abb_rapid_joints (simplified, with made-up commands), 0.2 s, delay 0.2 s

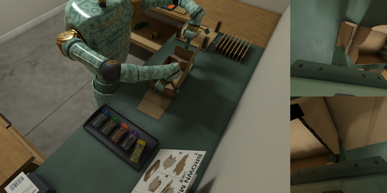R joints 109 8 -111 70 154 -105 82, 496 -41 18, -37 -5 -93, 13 -99 0, 2. L joints 95 65 -75 108 133 -106 84, 488 286 96, 3 -26 -96, 13 -96 26, 0. Torso joints 237. Base. Camera 817 -554 817, -35 45 -82, 79 62 0
T_ROB_R: MoveAbsJ [108.7,7.6,-111.4,70.3,153.7,-105.2,82.4], v10, fine, tool0;
T_ROB_R: g_MoveTo 2.4;
T_ROB_L: MoveAbsJ [95.3,64.8,-75.3,107.9,133.1,-105.7,84.4], v10, fine, tool0;
T_ROB_L: g_MoveTo 0.0;
Set_torso [237.0];
Set_base [0.0,0.0,0.0];

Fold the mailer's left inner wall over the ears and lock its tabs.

T_ROB_R: MoveAbsJ [107.3,6.5,-112.2,67.4,156.4,-107.6,81.9], v60, fine, tool0;
T_ROB_R: g_MoveTo 0.0;
T_ROB_L: MoveAbsJ [104.7,50.4,-81.6,106.9,135.4,-114.6,103.0], v300, fine, tool0;
T_ROB_L: g_MoveTo 0.4;
